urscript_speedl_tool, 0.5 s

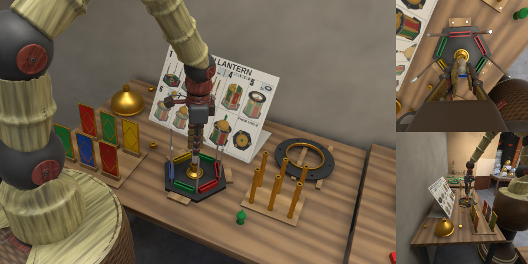R 26 796 869, 0 100 0, 8 0 -100, 18. Base. Camera 929, 3 65 76, 100 -4 0

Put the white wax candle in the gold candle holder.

speedl(in_tool([-0.002, 0.000, 0.020, 0.02, -0.01, 0.00]), a=5)
rq_move(227)
set_base([0.000, 0.000, 0.000])
